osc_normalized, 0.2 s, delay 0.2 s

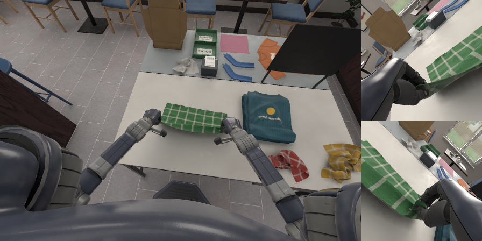R 468 -171 943, 20 4 -98, 96 21 21, 0, tips 15 47 121, 21 58 125, 4 57 124, -13 53 122, -28 55 109. L 465 186 943, 21 -3 -98, -97 12 -21, 0, tips 16 -40 125, 21 -52 126, 4 -48 126, -12 -47 122, -28 -49 109. Base. Head 8 62. Camera 96 9 1681, 46 7 -88, 14 -99 0

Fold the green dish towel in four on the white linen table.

[0.000, 0.000, 0.000, 0.000, 0.000, 0.000, 1.00, 0.000, 0.000, 0.000, 0.000, 0.000, 0.000, 0.000, 0.000, 0.000, 0.000, 0.000, 0.000, 0.000, 0.000, 0.000, 0.000, 0.000, 0.000, 0.000, 0.000, 0.000, 1.00, 0.000, 0.000, 0.000, 0.000, 0.000, 0.000, 0.000, 0.000, 0.000, 0.000, 0.000, 0.000, 0.000, 0.000, 0.000, 0.000, 0.000, 0.000, 0.000, 0.000]
